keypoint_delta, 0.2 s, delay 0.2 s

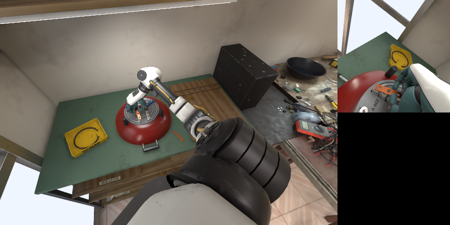R -171 588 475, -1 99 -10, -93 -5 -36, 3, tips 17 34 106, 18 58 108, 7 45 63, -10 43 56, -22 42 51. Base. Head -51 51. Camera 732, 0 78 63, 100 0 0

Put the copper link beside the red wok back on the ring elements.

R498506505500498486507499495t500505497i501493496m500500500r500499500l500500500 B500500500
